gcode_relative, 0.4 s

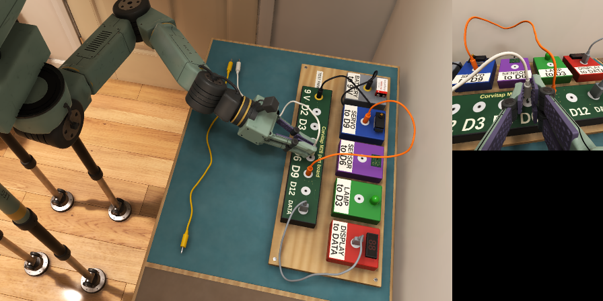R 773 76 937, 92 -11 -38, -12 -99 0, 10. Base. Camera 712 -429 1786, -11 47 -88, 98 21 -1

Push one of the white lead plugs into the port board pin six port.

G91 G1 X0.2 Y-1.0 Z-0.5 A0.0 B0.0 C0.0 S0.0
